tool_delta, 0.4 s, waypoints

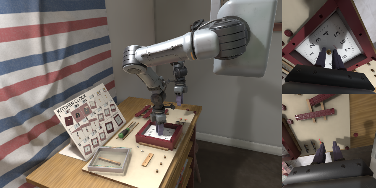R 217 581 1256, 0 100 0, 45 0 89, 26. L 66 646 1026, 0 100 0, 26 0 -97, 23. Base. Camera 697, -2 37 93, 100 6 0

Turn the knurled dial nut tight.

R500500500 L500500500500500401500
